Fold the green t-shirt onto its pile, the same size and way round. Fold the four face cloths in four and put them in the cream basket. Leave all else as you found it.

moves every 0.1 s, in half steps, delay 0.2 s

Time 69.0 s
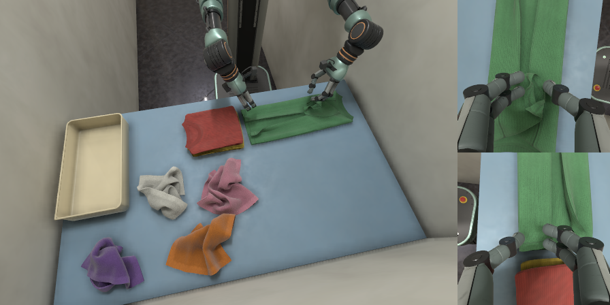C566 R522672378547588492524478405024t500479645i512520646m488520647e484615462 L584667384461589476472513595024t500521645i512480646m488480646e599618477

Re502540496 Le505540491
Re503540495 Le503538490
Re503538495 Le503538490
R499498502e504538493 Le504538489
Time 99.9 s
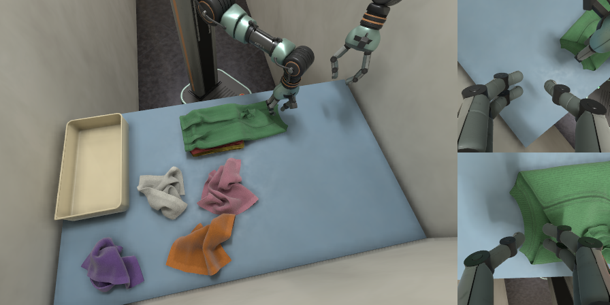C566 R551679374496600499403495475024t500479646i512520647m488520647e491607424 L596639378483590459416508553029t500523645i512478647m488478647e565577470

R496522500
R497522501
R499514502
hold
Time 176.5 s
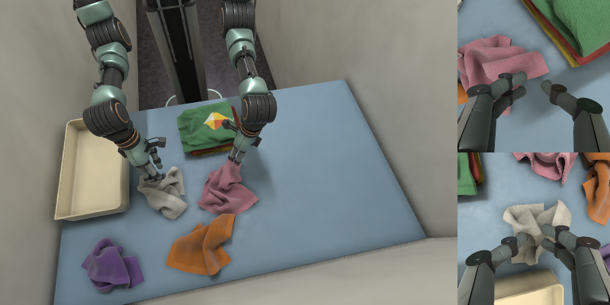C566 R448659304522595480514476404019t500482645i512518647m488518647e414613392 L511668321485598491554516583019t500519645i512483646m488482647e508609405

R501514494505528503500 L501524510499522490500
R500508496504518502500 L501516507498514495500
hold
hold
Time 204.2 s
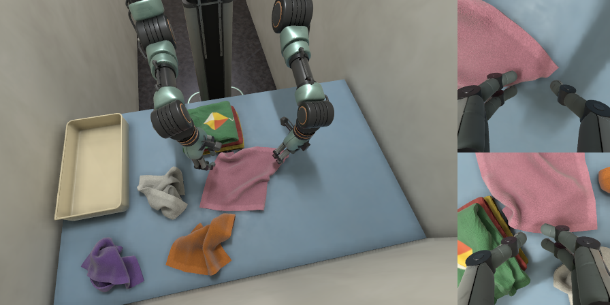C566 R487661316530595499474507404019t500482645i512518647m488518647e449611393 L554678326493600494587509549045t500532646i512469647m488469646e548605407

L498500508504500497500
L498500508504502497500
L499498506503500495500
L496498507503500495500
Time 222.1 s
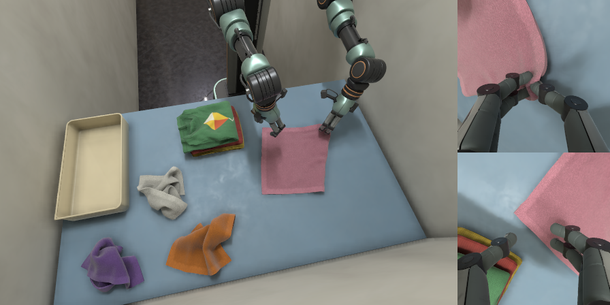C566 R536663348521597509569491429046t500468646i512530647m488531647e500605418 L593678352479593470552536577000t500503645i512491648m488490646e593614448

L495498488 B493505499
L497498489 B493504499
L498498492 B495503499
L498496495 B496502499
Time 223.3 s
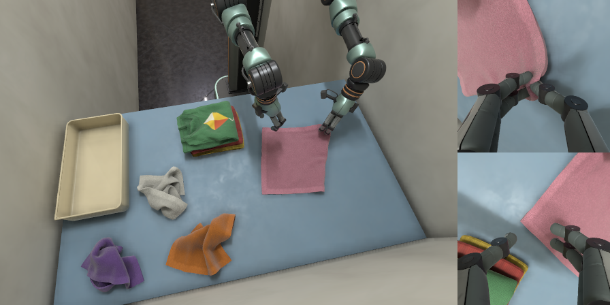C566 R537663353521597509569491428046t500468646i512530647m488531647e502605424 L593677352479593470551536578000t500503645i512491648m488490646e595610448

R507528504498500504500
R508528502498500504500
R507528504500500504500
R505526503499500506500
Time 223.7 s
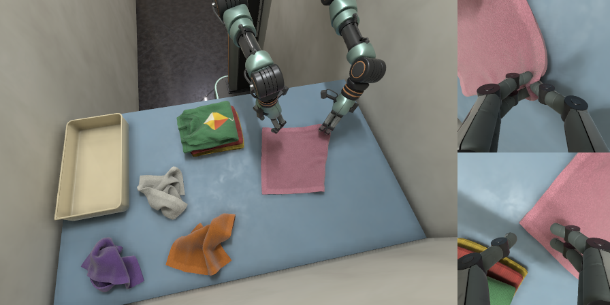C566 R538669353519598508569492428046t500468646i512530647m488531647e503605424 L593678352479593470551536578000t500503645i512491648m488490646e595610448

R505526503497500505500
R507528504498500504500
R507528504498500504500
R505528503498500504500
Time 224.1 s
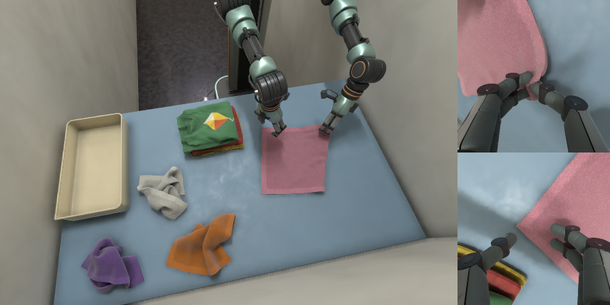C566 R540675353515599507570494428046t500468646i512530647m488531647e504603423 L593677352479593470551536578000t500503645i512491648m488490646e595610448

R505526503498500504500
R507526504497500505500
R507526504497500505500
R507524504498500504500
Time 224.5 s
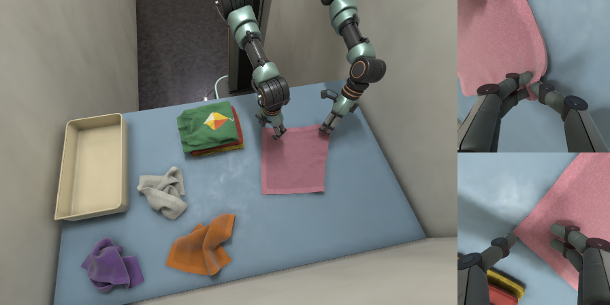C566 R541681353512599506570496428046t500468646i512530647m488531647e505601421 L593677352479593470551536578000t500503645i512491648m488490646e595610448

R503516504
hold
Rm500501500
Rm500502500
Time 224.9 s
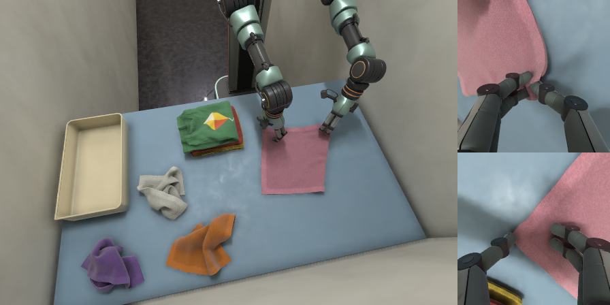C566 R543686353510599505570497429046t500468645i512530647m488530646e507598418 L593677352479593470551536578000t500503645i512491648m488490646e595610448

Rt500504500i500495500m500496500
R499500502t500505500
R500500500i500494500
R500500500t500505500i500494500m500495500
R500500500t500505500i500494500m500495500
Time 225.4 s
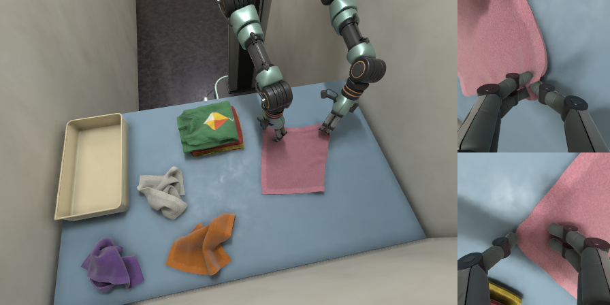C566 R543686353510599505570496429040t500470645i512527647m488528646e507597418 L593677352479593470551536578000t500503645i512491648m488490646e595610448

Rt500505500i500494500
R501500503t500505500i500494500m500496500
R501500503t500505500i500494499m500496500
R501500503t500505500i500494499m500496500
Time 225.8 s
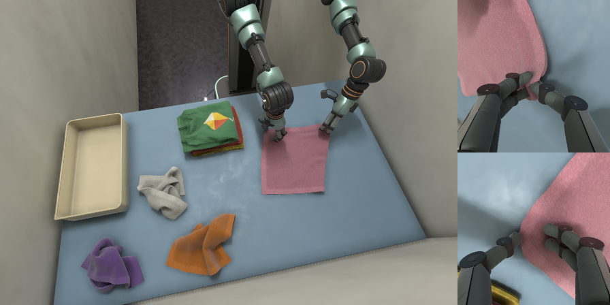C566 R543686352510599505570496429030t500475645i512521647m488523646e507595416 L593677352479593470551536578000t500503645i512491648m488490646e595610448

R499500502t500505500i500494500m500496501
Rt500505500m500496500
R498500504t500505500i500496500m500496500
Rt500505500i500495500m500495500
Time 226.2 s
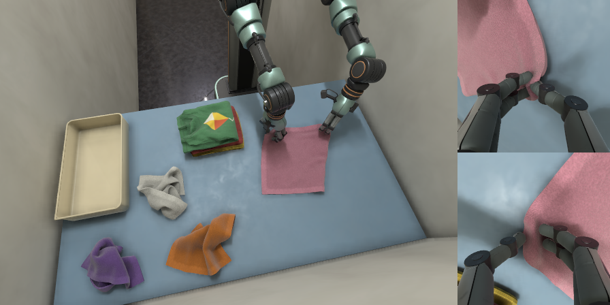C566 R544686351510599505570496429019t500481645i512514647m488519646e508593414 L593677352479593470551536578000t500503645i512491648m488490646e595610448

R497500505t500505500i500494500
R497500505t500505500m500496500
Rt500505500i500494499m500496500
R497500505t500505500i500494499m500496500
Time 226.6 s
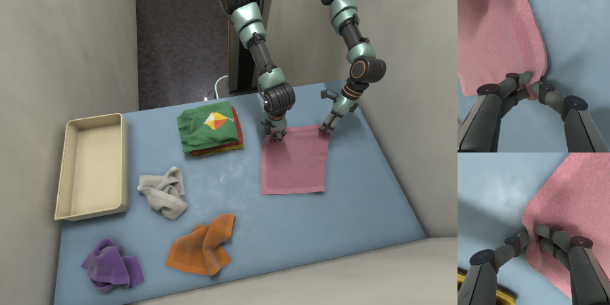C566 R544686351510599505570496429009t500486645i512510647m488515646e508592413 L593677352479593470551536578000t500503645i512491648m488490646e595610448

Rt500505500i500494500m500496501
Rt500501499i500493499m500496500
Ri500492499m500495500
Rt500501499i500496499m500494500
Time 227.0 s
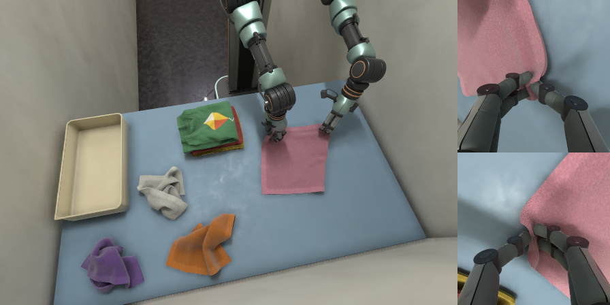C566 R545685351510599505570496429005t500488647i512508648m488512647e508591412 L593677352479593470551536578000t500503645i512491648m488490646e595610448

Ri500497498
Rm500494499
Rt500508497i500491497m500495498
Rt500519491i500482492m500487493
Rt500529484i500474487m500479489
Rt500531481i500473484m500477487
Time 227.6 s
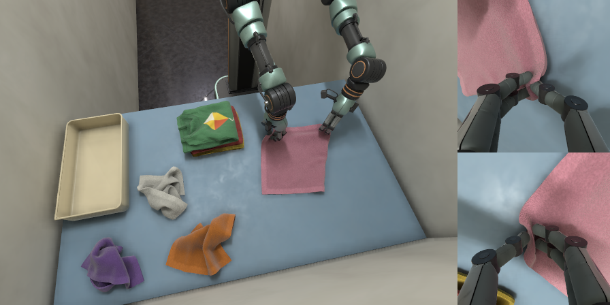C566 R545685351510599504570496429004t500486646i512506648m488508647e508590412 L593677352479593470551537578000t500503645i512491648m488490646e595610448

hold
Rm500479489
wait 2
R497492505499500497500
R495480504498500492500
R496472503497500489500
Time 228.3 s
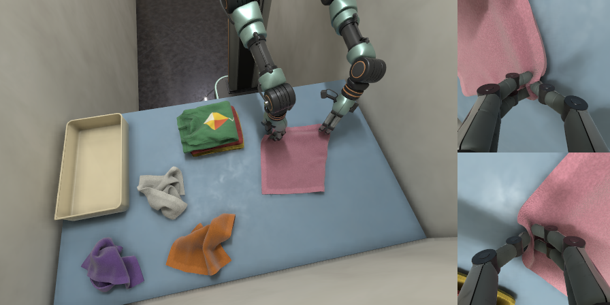C566 R545685351510599505570496429001t500488646i512505648m488506646e508591412 L593677352479593470551536578000t500503645i512491648m488490646e595610448

R495468502497500489500
R497468501496500491500
R498472499496500491500
R500480500498500492500
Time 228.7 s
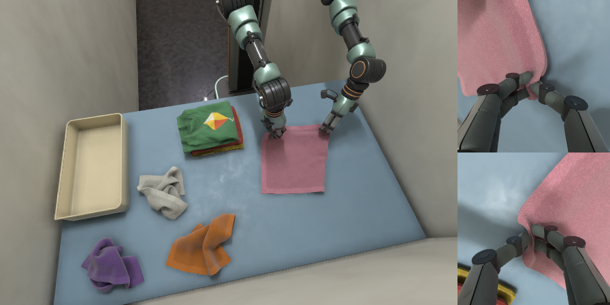C566 R544680351518598502569489429000t500488646i512505648m488506646e506600420 L593677352479593470551536578000t500503645i512491648m488490646e595610448

hold
hold
hold
hold
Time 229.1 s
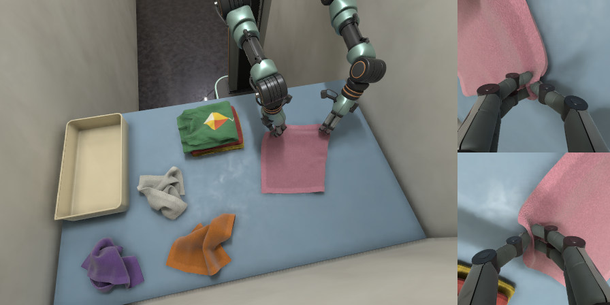C566 R544677350522598501569486429000t500488645i512505648m488506646e504603423 L593677352479593470551536578000t500503645i512491648m488490646e595610448

R497476501496498498500 L495474504
R495454502495496497500 L493452508499500502500
R491442504493496496500 L491442509
R491442504494496494500 L492442510501500503500
R492444502494494494500 L492444510
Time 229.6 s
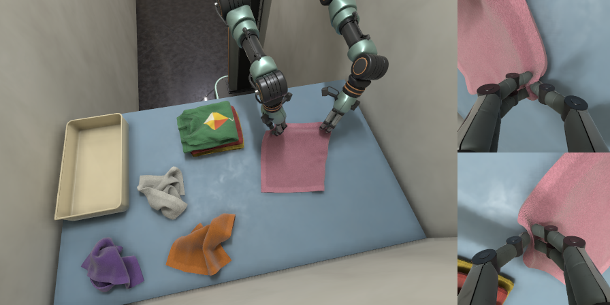C566 R544673350523597499569483430000t500488645i512505648m488506646e504605425 L592673352479593470551537577000t500503645i512491648m488490646e594611449

R491446500496494495500 L492444507501500503500
R491446500495496497500 L492446507
R491444500493496496500 L492444507501502503500
R494444503494494494500 L492444507
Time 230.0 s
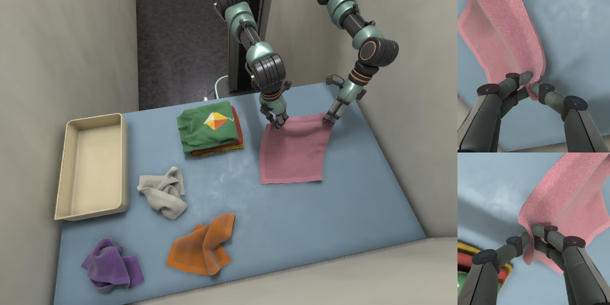C566 R542661350526596496571478433000t500488645i512505648m488506646e504607429 L591661354478593470551537578000t500503645i512491648m488490646e592612451

R492444502496494495500 L493444508501500503500
R493446501495496497500 L493444508
R493446501493496496500 L493446508
R493446501494494494500 L492444507501500503500
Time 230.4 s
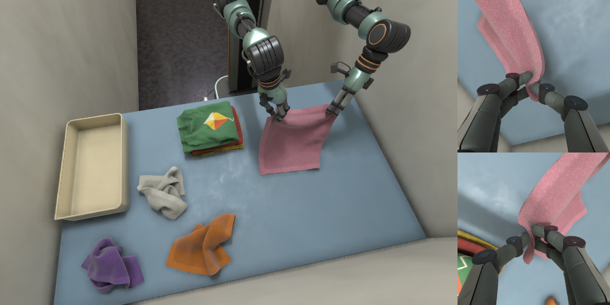C566 R541650350530595493573473437000t500488645i512505648m488506646e503608430 L589650355476592471551538577000t500503645i512491648m488490646e591611450

R491444500494494494500 L491444509
R491444500494496494500 L491444509
R492444502495496497500 L493444508501502503500
R492444502495496497500 L493444508
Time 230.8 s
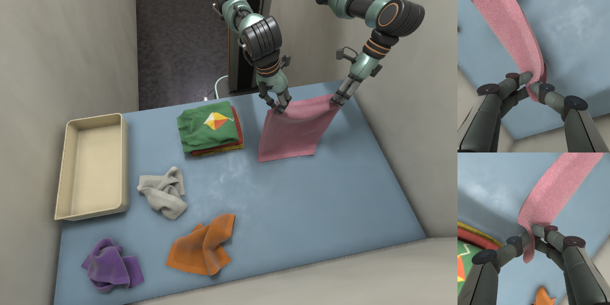C566 R539638349533594490574467441000t500488645i512505648m488506646e503608429 L588638356475592471550538578000t500503645i512491648m488490646e590610448

R493446501494494494500 L493446508
R491446500494494494500 L493444508501500503500
R493448501496496495500 L493448508
R496468503496498498500 L494468506
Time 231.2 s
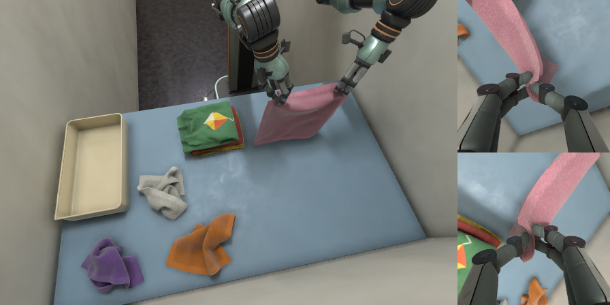C566 R538627349536592487575463445000t500488645i512505648m488506646e502607428 L586627358473592471550539577000t500503645i512491648m488490646e589608445

hold
hold
R501498503
hold
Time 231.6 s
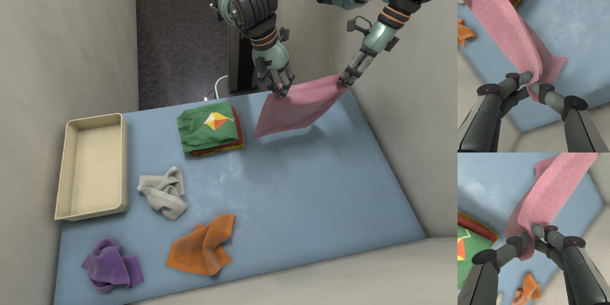C566 R537620349539591485575460447000t500488645i512505648m488506646e501606426 L585620359472592472550539577000t500503645i512491648m488490646e588606443

hold
hold
hold
R499498502
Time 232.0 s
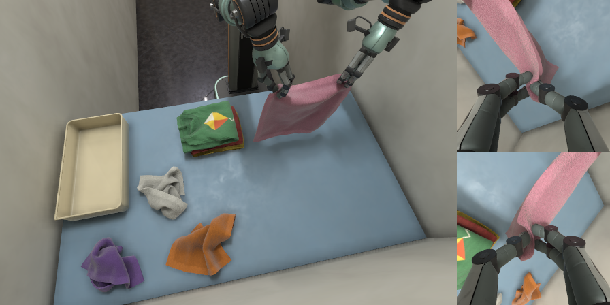C566 R537620349538591485575460447000t500488645i512505648m488506646e501606426 L585620358472592472550539577000t500503645i512491648m488490646e588606443

hold
hold
hold
hold
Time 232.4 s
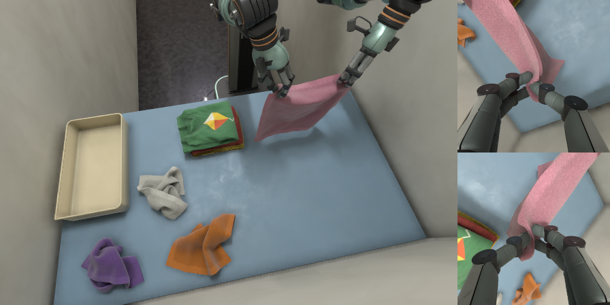C566 R537620349539591485575460447000t500488645i512505648m488506646e501606426 L585620358472592472550539577000t500503645i512491648m488490646e588606443

hold
hold
hold
hold
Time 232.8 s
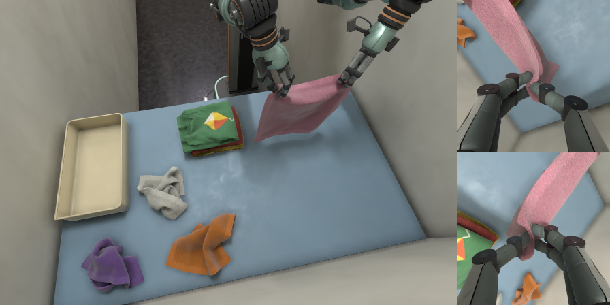C566 R537620349538591485575460447000t500488645i512505648m488506646e501606426 L585620358472592472550539577000t500503645i512491648m488490646e588606443

hold
hold
hold
hold
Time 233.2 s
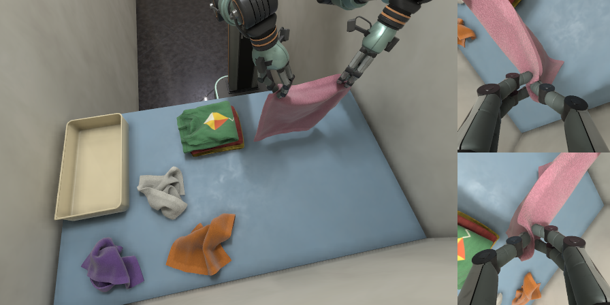C566 R537620349538591485575460447000t500488645i512505648m488506646e501606426 L585620358472592472550539577000t500503645i512491648m488490646e588606443

hold
hold
hold
hold
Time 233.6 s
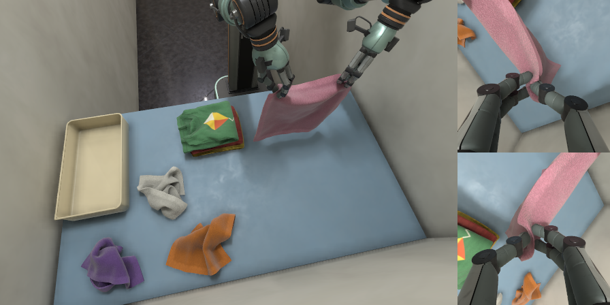C566 R537620349538591485575460447000t500488645i512505648m488506646e501606426 L585620358472592472550539577000t500503645i512491648m488490646e588606443

hold
hold
hold
hold
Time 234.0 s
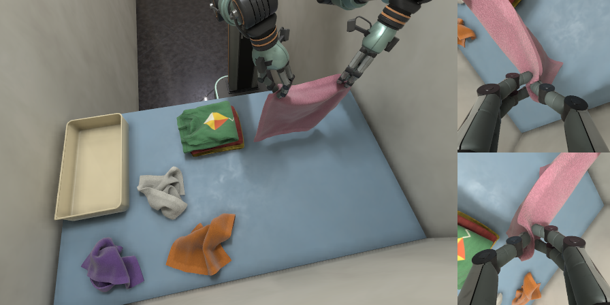C566 R537620349538591485575460447000t500488645i512505648m488506646e501606426 L585620358472592472550539577000t500503645i512491648m488490646e588606443

hold
hold
hold
hold
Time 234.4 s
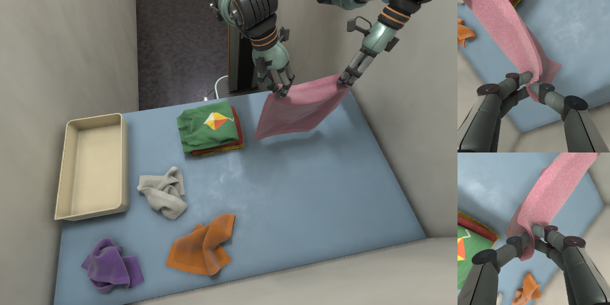C566 R537620349538591485575460447000t500488645i512505648m488506646e501606426 L585620358472592472550539577000t500503645i512491648m488490646e588606443

hold
hold
hold
hold
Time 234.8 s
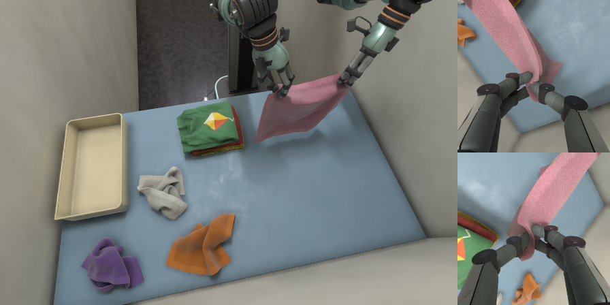C566 R537620349538591485575460447000t500488645i512505648m488506646e501606426 L585620358472592472550539577000t500503645i512491648m488490646e588606443

hold
hold
hold
hold
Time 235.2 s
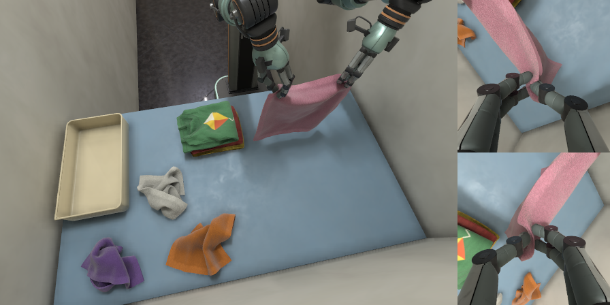C566 R537620349538591485575460447000t500488645i512505648m488506646e501606426 L585620358472592472550539577000t500503645i512491648m488490646e588606443

hold
hold
R500514500503500504500 L500514500504500497500
R502532496506500510500 L499532497506500494500
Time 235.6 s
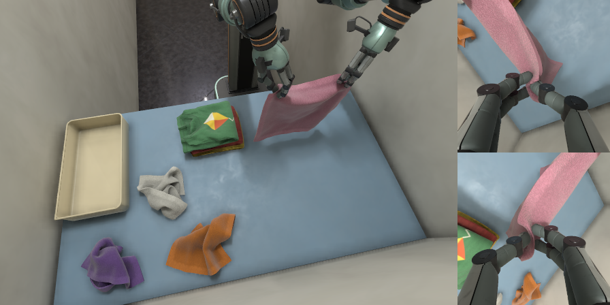C566 R537620349538591485575460447000t500488645i512505648m488506646e501606426 L585620358472592472550539577000t500503645i512491648m488490646e588606443

R504538493508498511500 L499538493508500493500
R503538490506498510500 L501538489509500491500
R502536488505500512500 L503536486508500490500
R503534486505500512500 L503532486507500492500
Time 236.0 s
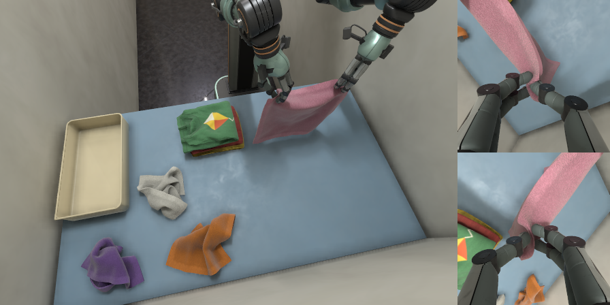C566 R537625348534593489577466446000t500488645i512505648m488506646e502605425 L585626358475594476551534579000t500503645i512491648m488490646e587606442

R503530481502500508500 L503530481503500495500
R504530477 L505530478
R505528471496500503500 L505528471497498496500
R508526465 L506526464
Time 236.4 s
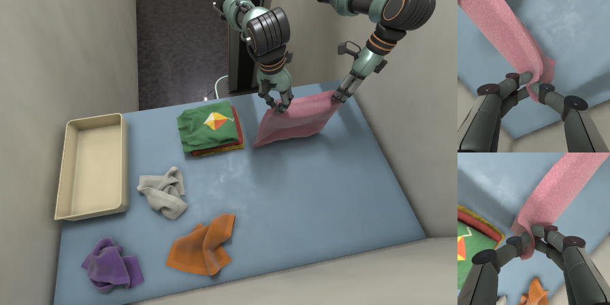C566 R538633344527596492580474446000t500488645i512505648m488506646e503603422 L586633354480596480553527580000t500504645i512491648m488490646e587604440

R508526461495502502500 L508526461497500496500
R509524459 L510524460497500496500
R508524461497500501500 L508524461
R508524465495500502500 L506524464496498498500
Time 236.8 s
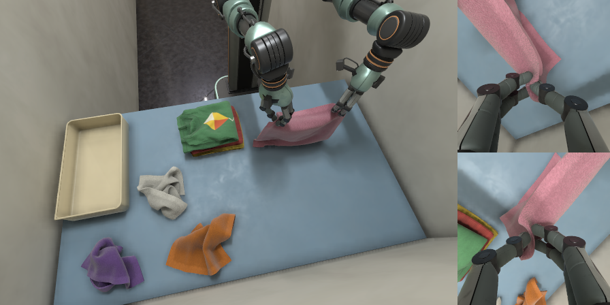C566 R539640337525596490580474446000t500488645i512505648m488506646e503599418 L587640346483596480553527580000t500504645i512491647m488490646e589600436

R507526467491502500500 L507526467493498496500
R505528471488502498500 L506528472490498497500
R504526472484502496500 L505526473488500498500
R505528475484500496500 L505526473488500498500
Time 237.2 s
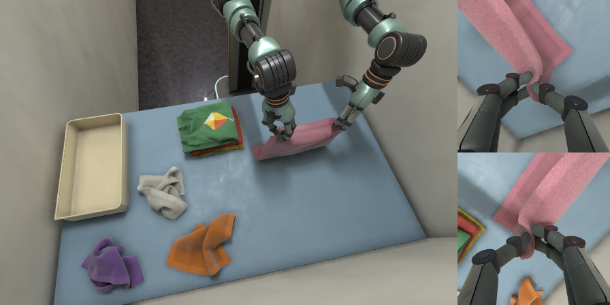C566 R541646328525596487580472446000t500488645i512505648m488506646e503594412 L589646338485596477553527580000t500504645i512491647m488490646e592595431

R505528475484500496500 L505526473489498496500
R505528473484502496500 L505528473489498496500
R505528475484502496500 L505530475488498498500
R505528475484502496500 L506528476488498498500
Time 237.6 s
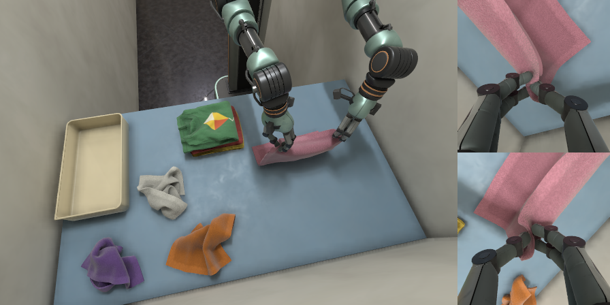C566 R542652322527593477578464449000t500488645i512505648m488506646e502593412 L591652331487594469553533578000t500503645i512491647m488490646e593593429

R504526477484502496500 L506528476488500498500
R504524480486502497500 L504524480490500497500
R501516489 L503514490494498499500
hold
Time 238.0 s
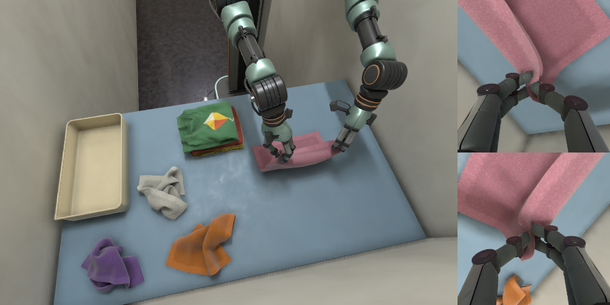C566 R544659315529589466576457452000t500488645i512505648m488506646e502592410 L592659325489592462553538575000t500503645i512491648m488490646e594588426

R498496504498500499500 L500498504498500499500
hold
hold
hold
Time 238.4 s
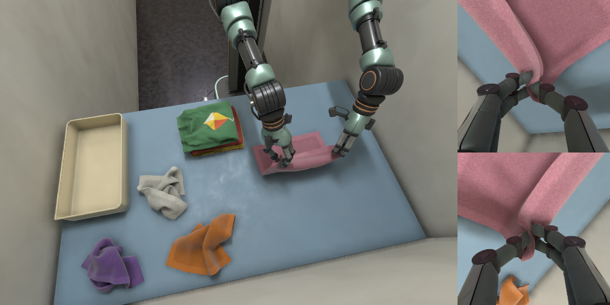C566 R544661313530588463576454453000t500488645i512505648m488506646e502590409 L592661322490591459553540575000t500503645i512491648m488490646e595585423

L499496506
hold
R499494506
hold
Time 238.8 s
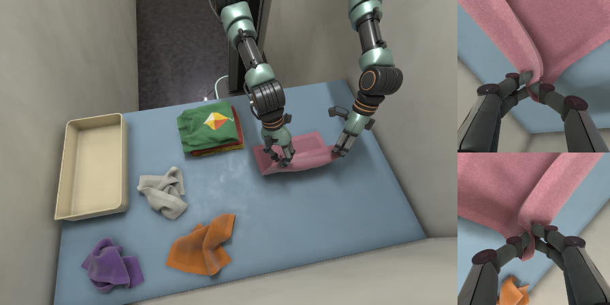C566 R544661313530588463576454453000t500488645i512505648m488506646e501590409 L592661322490591459554540574000t500503645i512491648m488490646e595585423

hold
hold
hold
R497504505502498501500 L496502511502498501500
R494510511504496502500 L492510519505496503500
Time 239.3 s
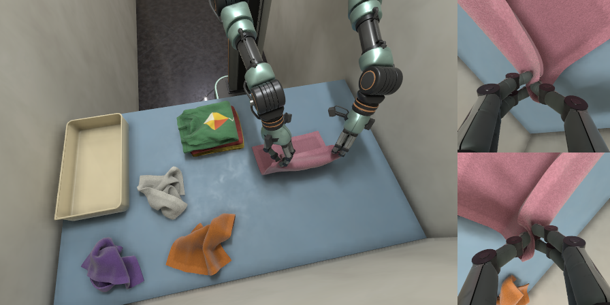C566 R544661314530588463576454453000t500488645i512505648m488506646e501591409 L592661323490591459554540574000t500503645i512491648m488490646e595585423

R491514513504494505500 L491514525507496504500
R490516518504494505500 L493514526505496503500
R492516519505496503500 L491516529505496503500
R494518524505496503500 L493518530507498504500
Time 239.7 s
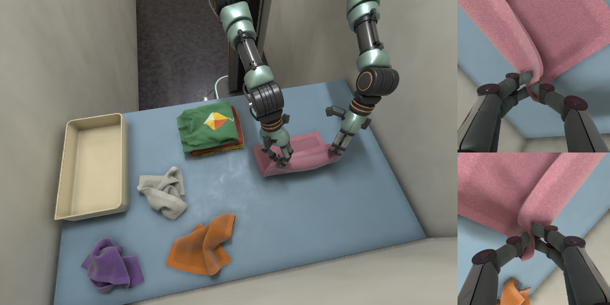C566 R543664315529589466578457455000t500488645i512505648m488506646e501589408 L591664325489592462551538577000t500503645i512491647m488490646e595586424

R493518526505496503500 L493518530510498503500
R492522532508498502500 L492522535512500502500
R490522535508500502500 L491522536511502504500
R490522540508500502500 L492524539511502504500
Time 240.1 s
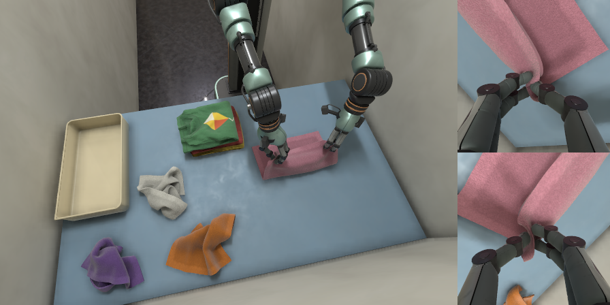C566 R542669319528591471580461455000t500488645i512505648m488506646e501590408 L589669331487594468549534580000t500503645i512491647m488490646e594590426

R491524541510498503500 L492522539512500502500
R491522536510498503500 L492522535511500501500
R493522530508500502500 L493522530508500502500
R493522526506500501500 L495520527
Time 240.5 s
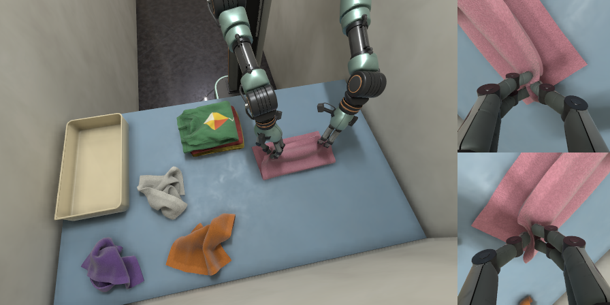C566 R540674326527593477581465453000t500488645i512505648m488506646e500595412 L587675338485596476549528583000t500504645i512491647m488490646e594591428

R493520521 L495518522502500501500
R494516519504498502500 L496518520
R495516518505498503500 L497516519502500501500
R497514514 L498514517
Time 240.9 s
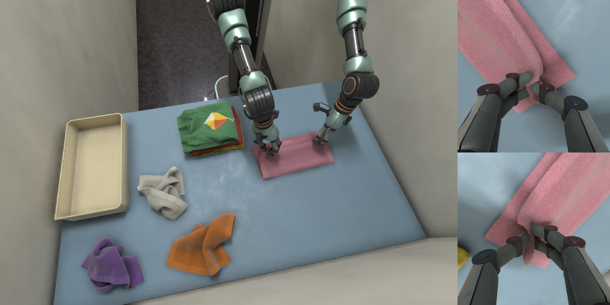C566 R538680331526595481581468452000t500488645i512505648m488506646e500597414 L586680343484596479549526583000t500504645i512491647m488490646e593594430

R497506510502500501500 L499506511
R499500506
hold
R500496504
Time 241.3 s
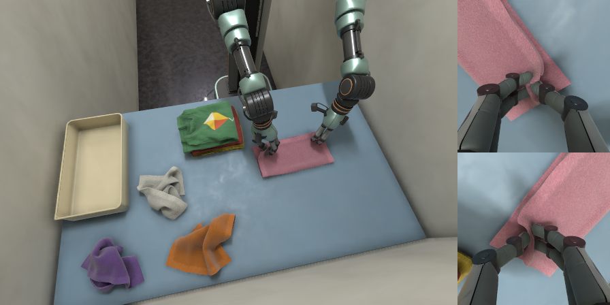C566 R538683333525595483582470452000t500488645i512505648m488506646e500596413 L586683345484597480549526583000t500504645i512491647m488490646e593595431

hold
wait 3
L499496506
hold
hold
